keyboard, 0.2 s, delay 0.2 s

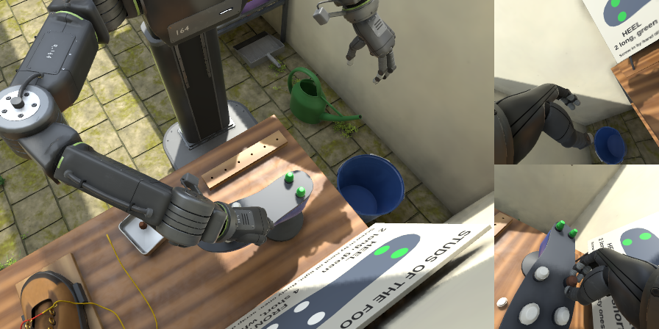R -18 668 187, -2 100 -1, 98 2 19, 17, tips 15 25 104, 20 55 105, 5 54 104, -8 36 47, -18 35 43. L 225 578 501, 0 100 0, -76 0 65, 53, tips 13 -7 104, 20 -72 106, 5 -72 105, -8 -34 55, -18 -33 50. Base. Camera 864, -3 90 44, 100 4 0

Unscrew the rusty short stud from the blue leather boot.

R> f1 w1 e21 thumb 0 -1 0 index -1 1 -1 L> d1 x1
